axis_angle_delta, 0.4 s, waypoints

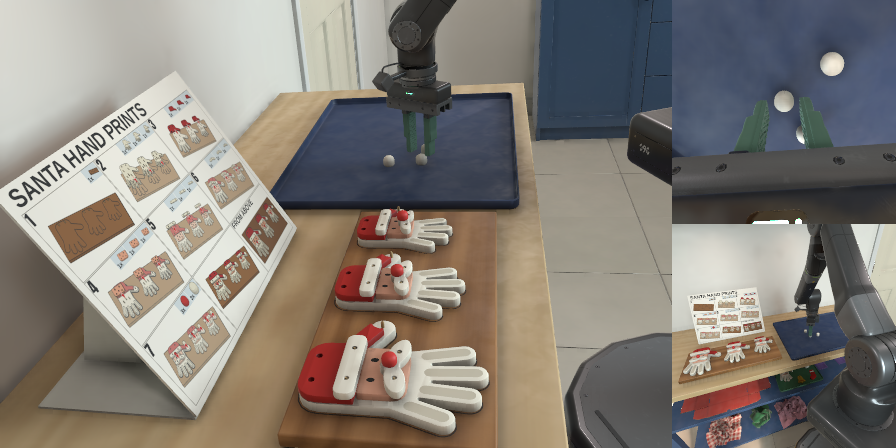R 484 -277 39, 0 0 -100, 58 -82 0, 30. Base. Camera 837 841 497, -14 -88 -46, -97 21 -10

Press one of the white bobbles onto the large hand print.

position: 0.0 0.0 -2.0; rotation: 0.49 0.39 -0.78 0.3
base: 0.0 0.0 0.0
